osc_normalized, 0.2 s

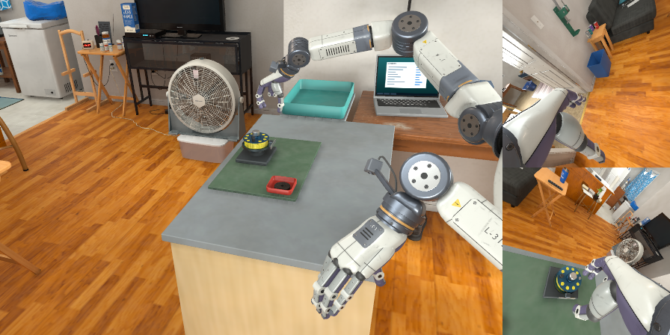R 403 -792 223, 1 0 -100, 45 -89 0, 60, tips 15 9 124, 24 84 125, 6 84 126, -10 40 66, -21 39 60. L 623 48 219, 0 0 -100, -100 0 0, 96, tips 15 12 123, 21 -106 124, 4 -106 125, -13 -107 122, -28 -104 102. Base. Camera 940 478 729, -30 -83 -47, -93 36 -4

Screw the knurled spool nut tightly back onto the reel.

done
